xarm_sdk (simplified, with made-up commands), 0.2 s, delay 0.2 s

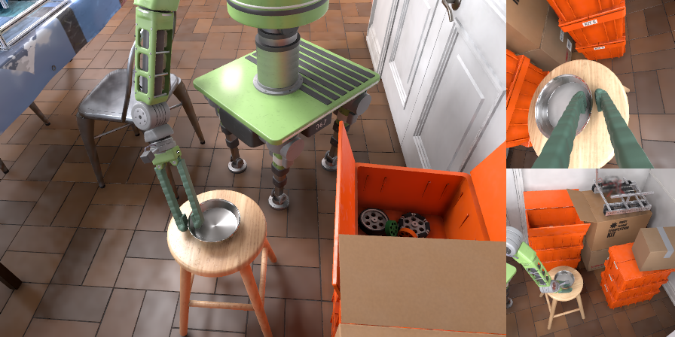R 667 313 484, 15 56 -81, 77 -58 -26, 20. Camera 876 911 1318, -41 -55 -72, -77 64 -5
arm.set_servo_cartesian([666.7, 313.3, 484.2, -162.3, -31.4, 43.7])
arm.set_gripper_position(124)

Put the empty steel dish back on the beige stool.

arm.set_servo_cartesian([667.2, 310.9, 486.9, -162.4, -31.4, 43.7])
arm.set_gripper_position(182)
